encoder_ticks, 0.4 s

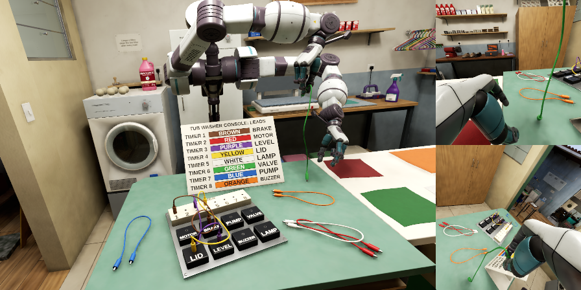R joints 136 -18 -97 76 104 -115 153, 537 318 393, 0 0 -100, 42 -91 0, 0, tips 20 46 153, 24 73 155, 9 56 79. L joints 111 96 -123 121 34 -13 83, 552 431 77, 23 -47 -85, -97 -19 -16, 37, tips 21 -16 153, 22 -93 154, 9 -54 93. Torso joints 511. Base. Camera 1442 -127 536, -93 8 -35, 11 99 -7
3597,1838,939,2911,3227,738,3790,0,20,46,153,24,73,155,9,56,79,3306,3140,650,3424,2429,1897,2987,37,21,-16,153,22,-93,154,9,-54,93,511,0,0,2048

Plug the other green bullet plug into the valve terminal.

3598,1838,940,2912,3227,738,3791,0,24,66,146,28,52,147,9,56,79,3254,3111,681,3388,2461,1997,2896,24,21,-24,153,22,-88,155,9,-54,92,511,0,0,2048
